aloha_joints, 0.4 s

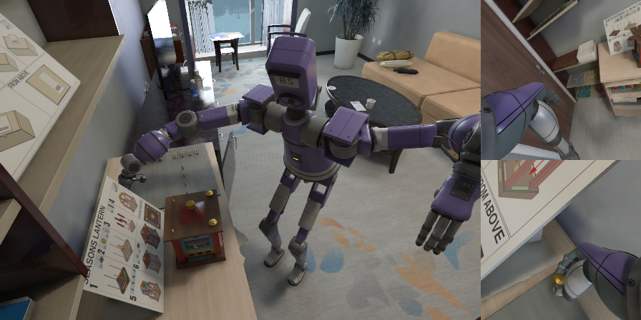R joints 109 48 -107 41 108 -38 -7, 658 -465 25, -5 1 -100, 100 -8 -5, 17, tips 16 33 124, 24 66 125, 5 64 124, -10 40 61. L joints 92 121 -38 106 115 -78 -4, 300 500 368, 0 0 -100, -100 0 0, 96, tips 15 12 123, 21 -106 124, 4 -106 125, -13 -107 122. Torso joints 424. Base. Camera 860 422 893, -57 -53 -63, -66 75 -4
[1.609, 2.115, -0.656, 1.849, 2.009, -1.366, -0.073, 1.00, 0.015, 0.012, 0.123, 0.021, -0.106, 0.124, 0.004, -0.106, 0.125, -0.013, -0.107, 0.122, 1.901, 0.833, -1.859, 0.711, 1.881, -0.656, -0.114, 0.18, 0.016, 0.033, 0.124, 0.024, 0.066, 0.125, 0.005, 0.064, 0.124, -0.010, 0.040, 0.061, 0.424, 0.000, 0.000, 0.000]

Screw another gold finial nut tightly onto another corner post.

[1.610, 2.115, -0.656, 1.849, 2.009, -1.366, -0.073, 1.00, 0.015, 0.012, 0.123, 0.021, -0.106, 0.124, 0.004, -0.106, 0.125, -0.013, -0.107, 0.122, 1.918, 0.842, -1.864, 0.730, 1.869, -0.664, -0.099, 0.03, 0.017, 0.052, 0.117, 0.022, 0.055, 0.122, 0.005, 0.055, 0.121, -0.010, 0.041, 0.058, 0.424, 0.000, 0.000, 0.000]
